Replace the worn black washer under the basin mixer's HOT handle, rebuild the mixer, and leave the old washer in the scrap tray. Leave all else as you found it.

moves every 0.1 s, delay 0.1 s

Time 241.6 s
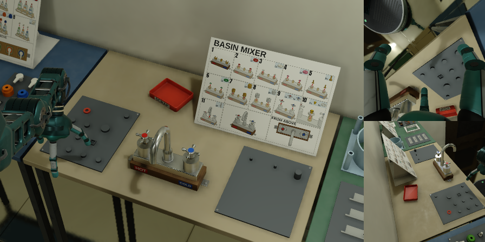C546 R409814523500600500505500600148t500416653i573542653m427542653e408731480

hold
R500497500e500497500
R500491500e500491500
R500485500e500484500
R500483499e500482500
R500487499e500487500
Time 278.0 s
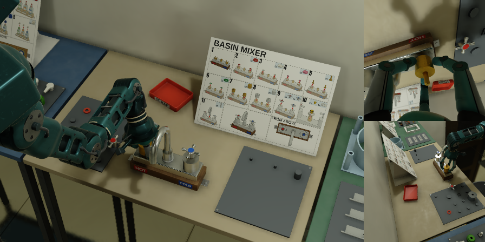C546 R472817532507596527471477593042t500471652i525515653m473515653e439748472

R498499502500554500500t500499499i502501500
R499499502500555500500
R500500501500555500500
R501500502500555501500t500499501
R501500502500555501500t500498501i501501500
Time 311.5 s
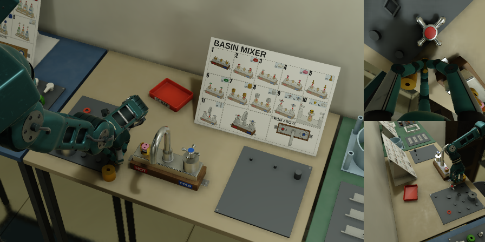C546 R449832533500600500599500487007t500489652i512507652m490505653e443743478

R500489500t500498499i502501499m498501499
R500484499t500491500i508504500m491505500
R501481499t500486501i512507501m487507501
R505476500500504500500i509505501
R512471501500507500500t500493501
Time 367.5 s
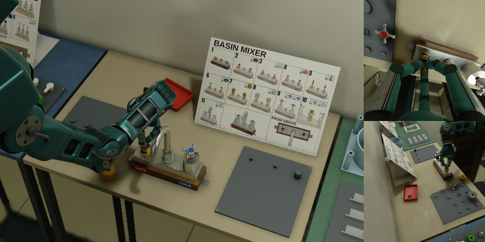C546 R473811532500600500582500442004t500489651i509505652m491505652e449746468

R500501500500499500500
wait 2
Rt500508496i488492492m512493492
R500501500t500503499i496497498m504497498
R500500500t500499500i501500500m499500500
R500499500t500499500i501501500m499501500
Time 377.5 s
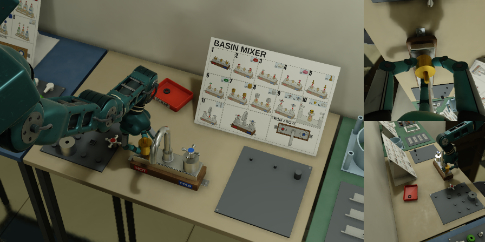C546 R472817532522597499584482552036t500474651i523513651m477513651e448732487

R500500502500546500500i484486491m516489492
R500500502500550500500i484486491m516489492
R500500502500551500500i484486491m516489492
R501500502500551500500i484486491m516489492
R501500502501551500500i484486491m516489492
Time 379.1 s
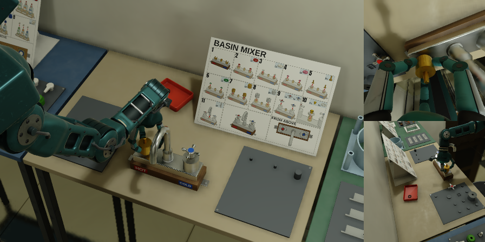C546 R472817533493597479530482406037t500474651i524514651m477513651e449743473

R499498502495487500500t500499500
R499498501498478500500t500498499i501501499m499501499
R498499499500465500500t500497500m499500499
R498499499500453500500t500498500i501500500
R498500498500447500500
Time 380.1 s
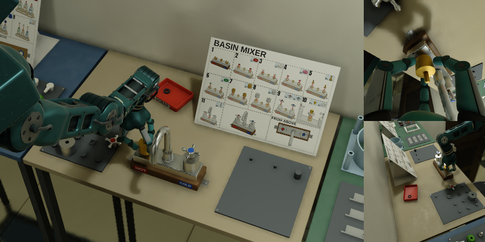C546 R472816533525596489596476515044t500470651i527515652m474515651e449733486

R500500497500445500500
R500500497499445500500
R501500498499445500500
R501501498500445500500t500499500m499500500
R501501499500445500500t500498501i501500501m499501501
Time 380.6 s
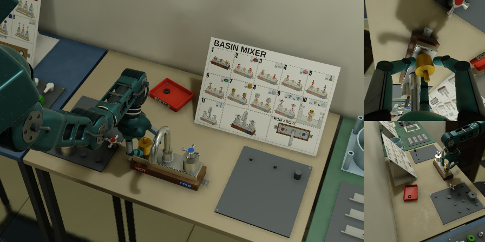C546 R472816532523596515539476589043t500470651i527515652m474515651e443741480

R501500499500446499500
R501500499500449499500t500498501i501501501m499501501
R501500499499454500500
R501500499499464500500t500499500
R501500500500474499500m499500500
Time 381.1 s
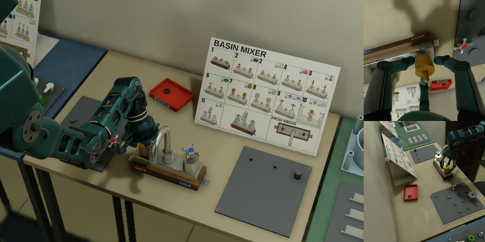C546 R473816532502596527454477586047t500468652i528516653m472516652e439748471

R500501500500484499500
R500500500500492500500
hold
R500500500
R500500500501500500500
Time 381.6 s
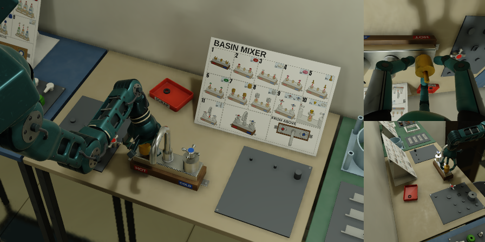C546 R473816532496596527437477574048t500468652i528516653m472516652e438749469

hold
R500500500
Rt500502500i497498500m502499500
Rt500505500i495497500m507496500
Rm506497500
Rt500505500i495497500
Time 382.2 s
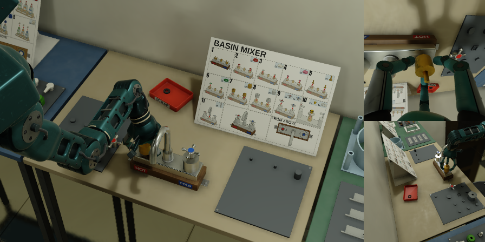C546 R473816532496596528437476574044t500469652i526515653m473515652e438750469

Rt500502500i497498499m503498499
Rt500506498i491495496m509495496
R500500500500502500500t500509496i487493494m513493494
R499500500500512500500
R499500500500524500500m512493495
R498500500500540500500
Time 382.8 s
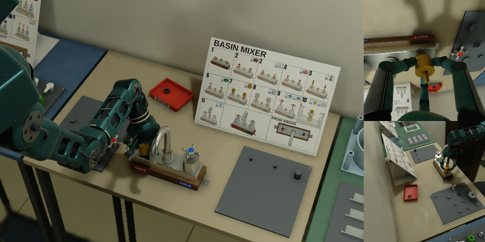C546 R473816532500596528446476581038t500472652i523513652m476514652e438749469

R497499501500553500500
R497500501500559500500t500509497
R498500501500561501500t500510496i487492494m514492494
R498499502500561501500t500512496i485492493m516491493
R499499502500561501500i484491493m517490493
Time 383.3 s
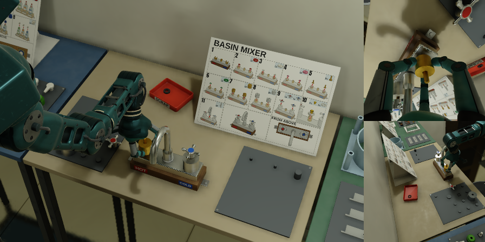C546 R472816532523596516537476590037t500473652i522513652m476514652e441743478

R499499502500561500500
R499499502500560500500
R500500502500560500500
R501500502501561501500
R501500502501561500500
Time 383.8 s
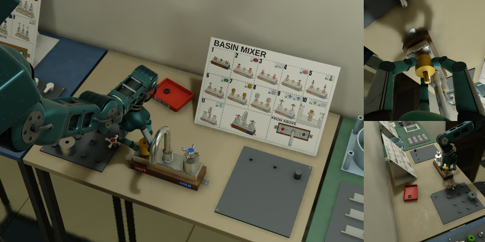C546 R472816533525596486597476507037t500473652i523513652m476514653e448733486

R501500502501561500500
R502500501501561500500
R502500501501558500500
R501500501500548499500
R500500501500536499500
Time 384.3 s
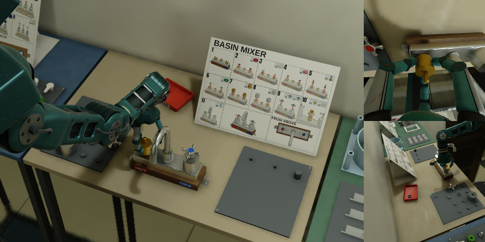C546 R473816533499596472553477418037t500473652i523513652m476514652e451737481

R500500501501520499500
hold
hold
R499500501500500500500
hold
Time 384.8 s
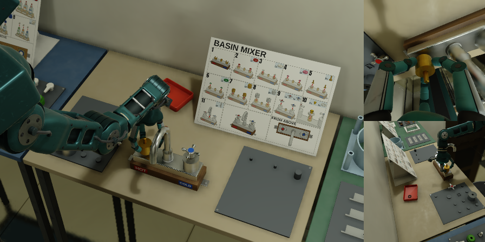C546 R473816533492596474531477408037t500473652i523513652m477514652e450740477

hold
hold
R499500501500498499500t500510496i486492493m514492493
R499500501500495499500t500504499i494497498m506496498
R498499501500487499500t500499500i500500501m499500500
R498500501500478499500i501500500
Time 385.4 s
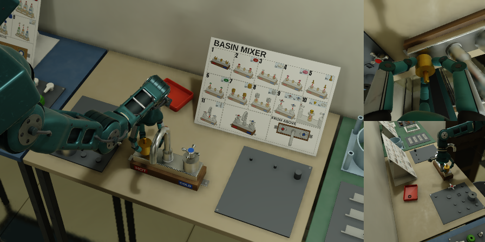C546 R473816533492596473533477408037t500473652i524514652m477514652e450740477

R498500501500464499500t500498500m498501500
R498500500500453499500t500497500i500500499m498501500
R498500499500447500500t500496500i502501499m497502500
R498500498500445500500t500498500m497502500
R499499498500445500500m498501500
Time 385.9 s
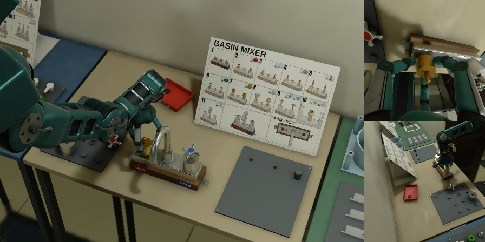C546 R472816533512596475583476449044t500470652i526515653m474515653e451735483

R499499498500445500500t500499500i502501500
R499499498500445500500
R499500497499445500500
R500500497499445500500
R500500498500445500500
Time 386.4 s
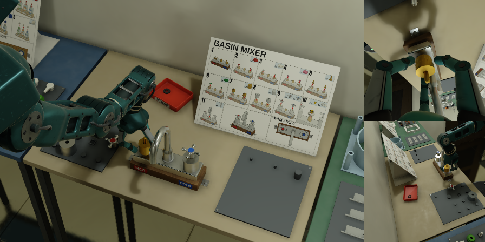C546 R472816533527596497587476542048t500468652i529516652m472516653e446735484

R501501498500445500500
R501500498500445500500
R501500498500445499500
R501500498500446499500
R501500499499449499500
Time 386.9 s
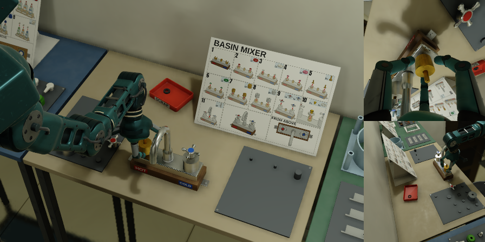C546 R472816532517596522511476596049t500468652i529517652m472516653e440744476

R502500499499454500500
R501501500500463500500
R501500500500474500500
R500500500500485499500
R500500500500492499500
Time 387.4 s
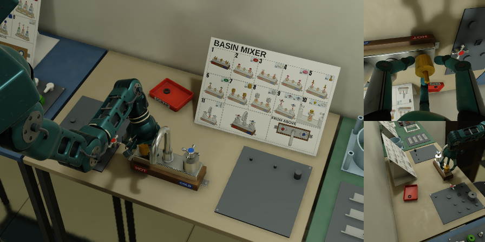C546 R473816532498596527443476578049t500468652i529517652m472516653e439749469

R499501500
hold
hold
Rt500502501i498499500m503498500
Rt500507501i493496500m505497500
Rt500504500i491495500
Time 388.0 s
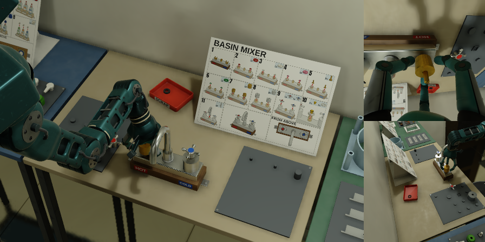C546 R473816532497596527437477574048t500468652i529516652m472516653e438749469

Rt500506500i496497500m505497500
Rt500502499m502499499
Rt500507498i494496497m508495497
R500500500t500512495i487492494m514492493
Ri488493494m514492494
R500499500500502500500t500511496
R499499500500511500500
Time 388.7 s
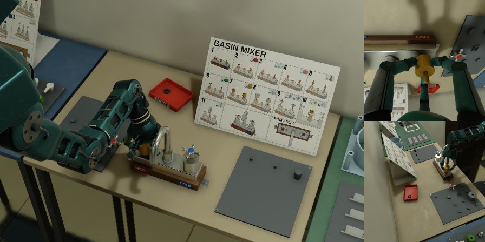C546 R473816532497596527437477574037t500473652i523513652m476514653e438750469

R499499500501524500500
R498499501501541500500t500511496i488493495m514492494
R497499501500553500500
R497499502500559501500t500512495i486492494m515491493
R498499502500561501500t500514495i485491493m517490492
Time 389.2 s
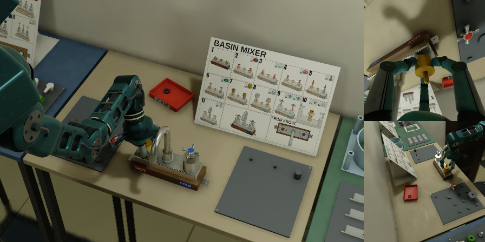C546 R472816532514596524495477597037t500473652i522513652m476514653e439746474

R498499502500561500500m518489492
R499499502500560500500
R499499502501560500500
R500499502501561500500
R500499502501561500500
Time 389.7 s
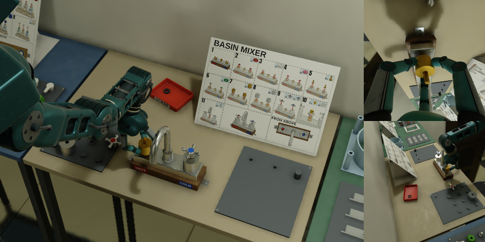C546 R472816533528596498584476548037t500473652i522513652m476514653e445736484

R501499502500561500500
R501499502500561500500
R501499502501561500500
R502499501501560500500
R502499500501558500500
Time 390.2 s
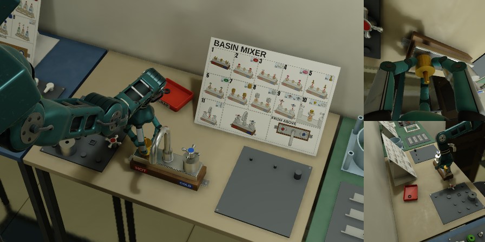C546 R472817533511596474581476446037t500473652i523513652m476514653e451733485

R501500500501549499500
R500499500500536499500
R500499500500520499500
hold
R499499501
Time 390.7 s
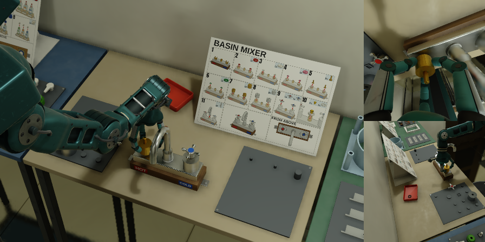C546 R473817533492596473531477408037t500473652i523513652m476514653e450740477

hold
R499500500500500500500
hold
hold
hold
R499499500500498499500t500512496i486492494m515491493
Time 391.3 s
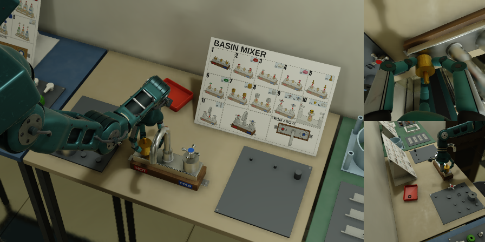C546 R473817533492596474530477407037t500473652i523513652m476514653e450740477

R499499501500495499500t500505499i494497498m507496498
R498499501499487499500t500499500i501500500m499500500
R498499501499477499500
R498500500500464499500t500498500i501500500m498501500
R498500499500453500500t500497500i500500499m498501500
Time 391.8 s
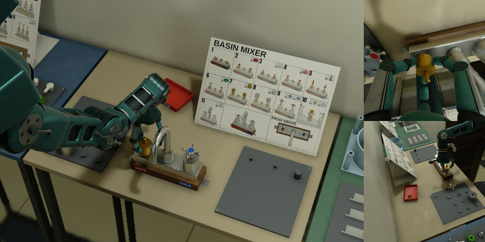C546 R472816533499596472551477417041t500472653i525515653m475515653e450738479

R498500499500447500500t500495500i503502500m496502500
R498500499500445500500i503502499m497502499
R498500498500445500500
R498499497500445500500i501501500
R499500497500445500500
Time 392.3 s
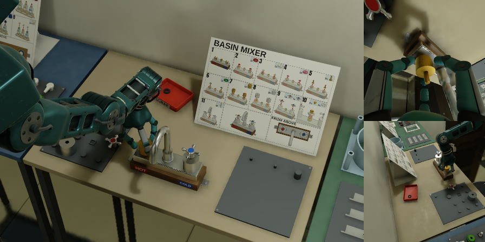C546 R472816533523596484597476495049t500467653i528516652m471517652e450733486

R499500497499445500500
R500500497499445500500
R500500498500445500500
R501500498500445500500m501500500
R501500498500445500500
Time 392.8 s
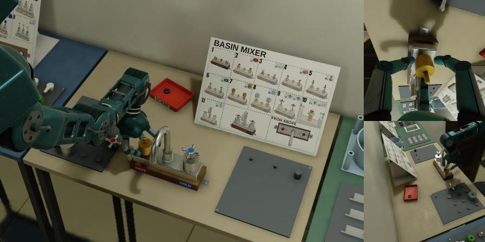C546 R472816532525596511556476579049t500467653i529517652m471517652e444739482

R501500498500445499500
R501500499500445499500
R501500499499448499500
R502500499499454499500
R502501499500464500500
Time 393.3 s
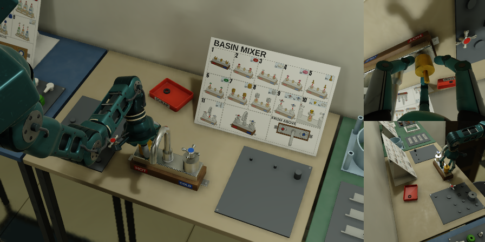C546 R472816532506596527466477591049t500467653i529517652m472516652e439747473

R501500500500474500500
R500500500500485500500
R500500501500492499500
hold
hold
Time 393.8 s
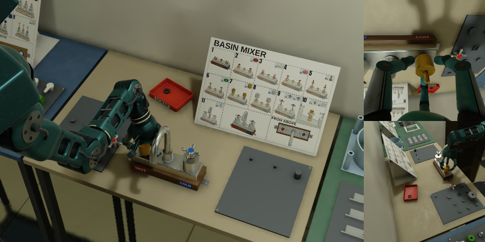C546 R473816532497596527437477574049t500467653i529517652m472516652e438749469

hold
Rt500506500i495497500m504497500
Ri491495500m509495500
Rt500506500i496498500m504498500
Rt500501500i496497500m499500500
Rt500505498i496498498m505497498
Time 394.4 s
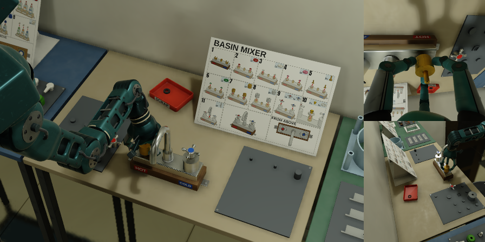C546 R473816532497596527437477574040t500471653i524514653m474515653e438749469

Rt500510496i489494495m512493495
R500500500t500511496i488493495m514492495
hold
R500499500500506500500
R499499500500517500500
R498500500501533501500i488493495m513492494
R497500501501548501500
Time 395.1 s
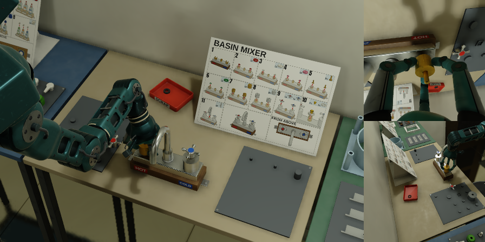C546 R473816532501596527450477584037t500473652i523513652m476514653e438749470

R497500501500557500500t500511496i487493495m514492494
R497500502500560500500t500513495i486492493m516491492
R498499502500560500500t500514495i484491493m517490492
R498499502500560501500i485492493
R499499502500561501500t500513495i485492493
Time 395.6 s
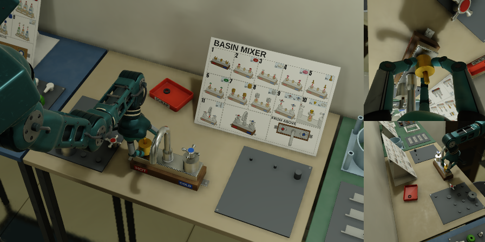C546 R472817532525596513547476585037t500473652i522513652m476514652e442742479

R499499503501561500500i485492493
R500499502501560500500
R500499502501560500500
R501500502500561500500
R501500502500561500500
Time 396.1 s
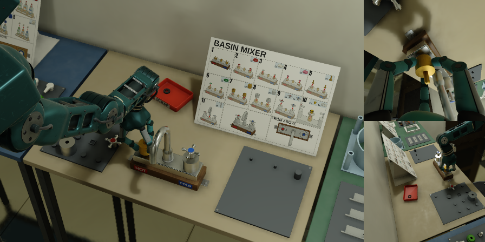C546 R472817533523596484597476496037t500473652i523513652m476514652e449733486

R502499502501560500500
R502499501501560500500
R501499501501554500500
R501500501501543499500
R500499500500528499500i483492493m517489492
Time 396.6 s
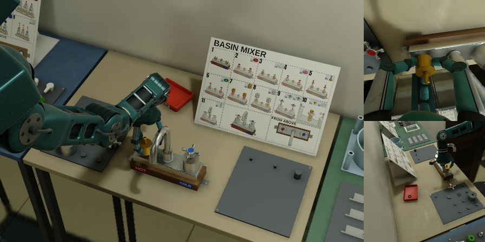C546 R473817533497596472547477415037t500474652i523513652m476514652e451737480

R499499500500513499500
hold
R499499501i483492492
Ri483492492
Ri483492492
R499500500500500500500i483492492
Ri483492492
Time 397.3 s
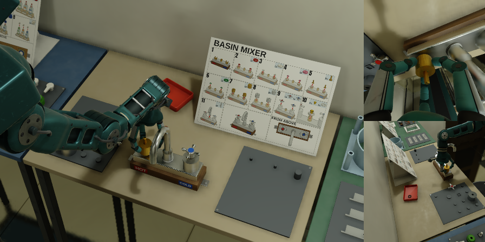C546 R473817533492596473530477407037t500474652i523513652m476514652e450740477

Ri483492493
Ri483492493
Rt500507497i489495496m511494495
R499499501500497499500t500501500i498499500m502499500
R499499501500492499500t500499500i501500500m499500500
R498499501500484499500t500499500i501501500m499501500
R498500500500474499500t500498499i501501499m499501499
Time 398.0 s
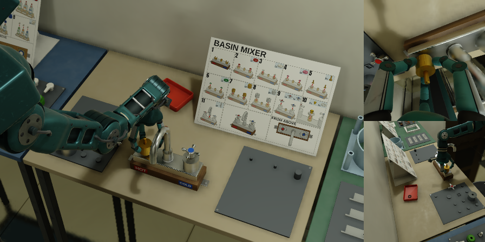C546 R473817533493596474534477409040t500473652i525514653m475514653e450740477

R498500500500461499500t500497500i501501499m498501500
R498500499499451500500t500496500i501501499m497502500
R498500498499446500500
R499500498500445500500
R498500498500445500500
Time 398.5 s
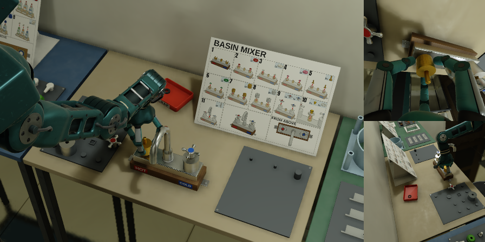C546 R472817533514596476585476454046t500469652i527516652m472516653e451734484

R498499498500445500500i501501500
R499499497499445500500
R500500497499445500500
R500500498499445500500
R500500498500445500500
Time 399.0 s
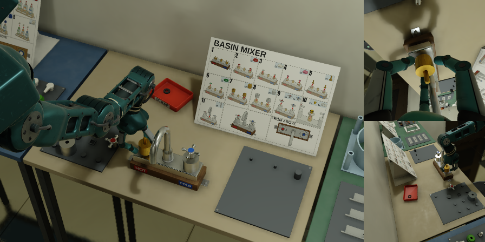C546 R472817533528596499585476548048t500468652i528516652m472516653e446736484

R501500498500445500500
R501500497499445500500t500499501
R501500498499445500500
R501501499500446500500t500499500
R502501500500450500500
